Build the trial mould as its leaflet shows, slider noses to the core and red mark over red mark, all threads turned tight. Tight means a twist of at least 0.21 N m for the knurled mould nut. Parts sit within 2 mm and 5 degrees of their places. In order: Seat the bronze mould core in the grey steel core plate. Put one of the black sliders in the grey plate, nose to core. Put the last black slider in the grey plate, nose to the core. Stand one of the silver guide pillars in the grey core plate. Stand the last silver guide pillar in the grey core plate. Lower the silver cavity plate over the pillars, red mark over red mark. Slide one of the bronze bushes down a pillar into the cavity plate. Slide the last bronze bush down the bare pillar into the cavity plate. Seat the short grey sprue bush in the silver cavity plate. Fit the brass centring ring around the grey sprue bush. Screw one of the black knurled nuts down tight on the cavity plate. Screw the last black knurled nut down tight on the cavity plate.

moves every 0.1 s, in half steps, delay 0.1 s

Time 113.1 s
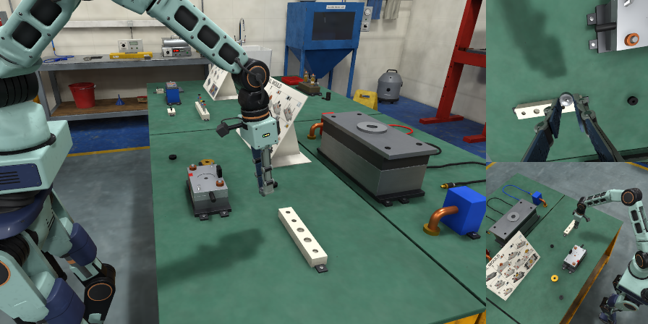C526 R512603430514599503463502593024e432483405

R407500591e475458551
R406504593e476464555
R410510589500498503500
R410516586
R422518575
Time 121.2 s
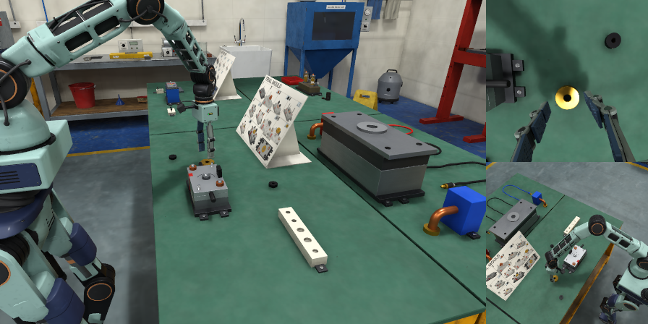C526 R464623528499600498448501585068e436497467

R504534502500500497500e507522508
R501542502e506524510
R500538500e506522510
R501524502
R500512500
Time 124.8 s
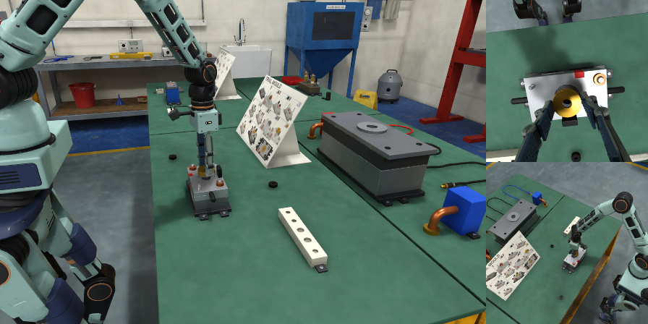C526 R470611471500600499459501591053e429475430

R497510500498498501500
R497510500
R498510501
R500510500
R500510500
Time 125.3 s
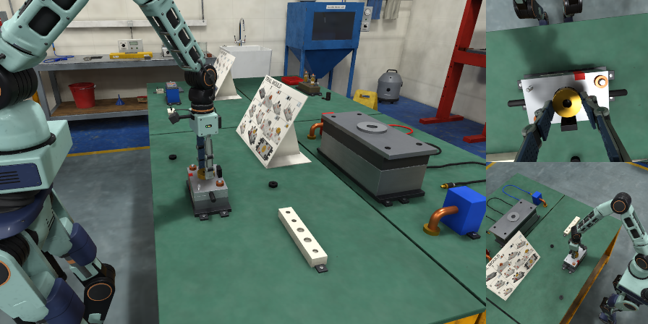C526 R469614471500600499458501591053e431476431

R500510500
R500508500
hold
R500498500
hold
hold
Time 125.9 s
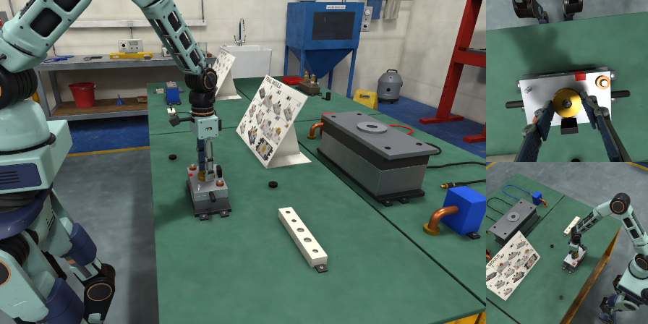C526 R470616471500600499458501591053e432477432

hold
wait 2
R498500501500500500512
hold
R500500500
hold
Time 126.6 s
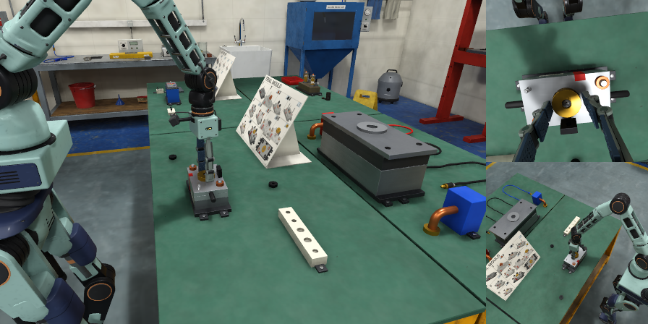C526 R469616471500600499458501591065e432477432

hold
R500498500
R500494500
R500484500
R507476502
R524468506500496500500
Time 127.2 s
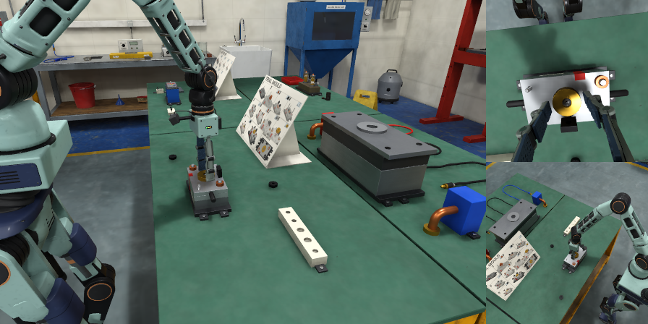C526 R470614471500600499459501591065e431476432

R545466512500484500500
R565470520500464500500
R579482524500446500500
R589490526500436500500
R593496525502432499500
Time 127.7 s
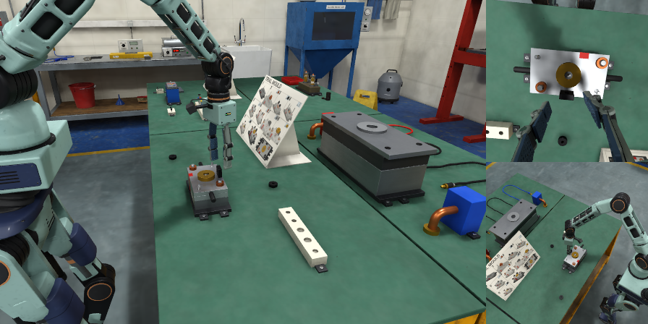C526 R483606475500600499437501577065e435480429

R593504525502430499500
R595512527500428497500
R592520529502430496500
R586530526502430496500e541594523
R576540521500436497500
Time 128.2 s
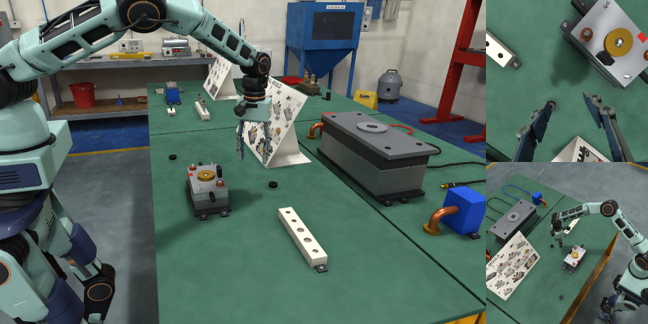C526 R509608482500600499402500522065e448501432

R561548518500450497500
R544552514500466497500
R526546509502480496500
R512534505
R504520502500498497500
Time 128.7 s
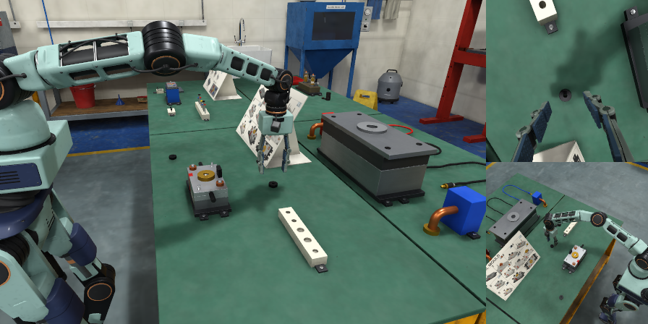C526 R523620486500600500402500481065e454523440

R501508502
hold
hold
R501508502500500500479
R501520504
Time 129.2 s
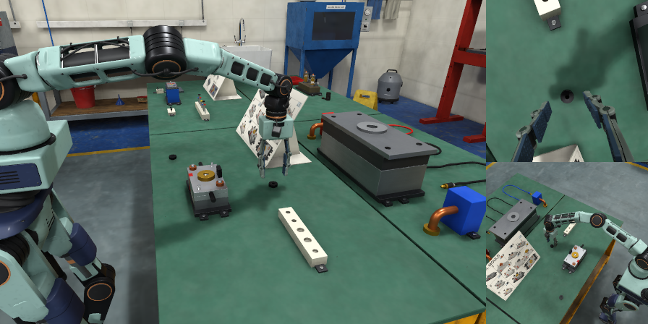C526 R524623487501600500402501480065e454525441

R500534503498500501500
R498542501
R500536500
R500524500
R500512500
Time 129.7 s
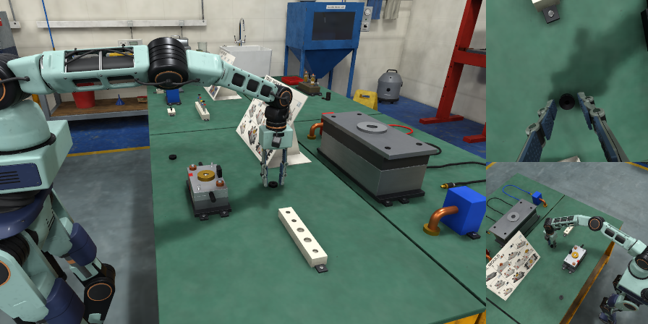C526 R524632487500600499402500480044e454531443

hold
hold
hold
R501500502499500498460
R501500502499500498460
R500500500500500500460
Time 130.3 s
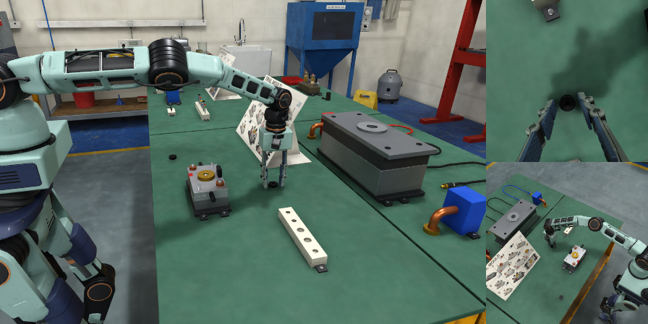C526 R524633487501600499402500480041e454532444

R499500498500500500463
R500500500
hold
R500494500
R500482500
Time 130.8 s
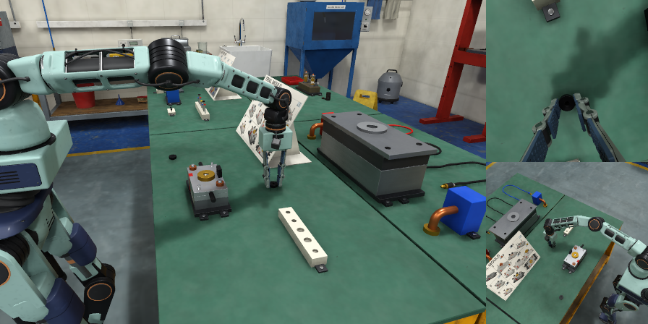C526 R524633487501600499402500480029e454532444

R497464500500494500500
R487446501500482500500
R477436501500464500500
R464436502500446500500e494442460
R450440504501432502500
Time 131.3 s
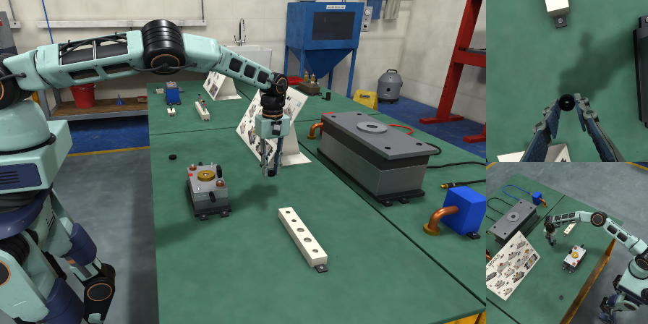C526 R520620487502600499408501461029e453522440

R436450503501426502500
R427460505500424500500
R422468504500424500500
R419476504500422500500
R418486503498424501500e487472464
